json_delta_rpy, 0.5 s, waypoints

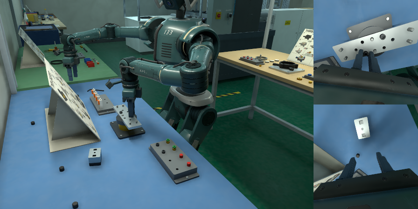R 523 -338 107, 1 1 -100, -50 -87 -1, 58. L 360 199 85, 0 1 -100, -50 -87 -1, 17. Base. Camera 660 1094 556, -38 -82 -42, -91 42 1

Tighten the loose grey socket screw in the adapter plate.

{"right": {"position": {"x": -0.2, "y": 0.1, "z": 0.5}}, "left": {"position": {"x": 0.1, "y": -0.2, "z": 0.8}, "rotation": {"roll": -0.1, "pitch": -0.5, "yaw": 61.0}}, "base": {"forward": -0.1, "left": 0.1, "turn_left": 0.0}}
